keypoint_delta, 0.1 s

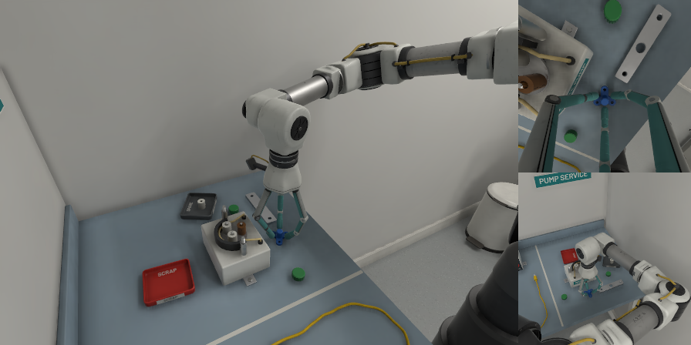R 50 530 527, 0 100 0, 89 0 45, 27, tips 0 -20 199, 17 10 199, -17 10 199. Base. Camera 550, 0 56 83, 100 0 0

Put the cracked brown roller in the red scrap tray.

R501495500495499499503499503t500500500i501500500m499500500 B500500500
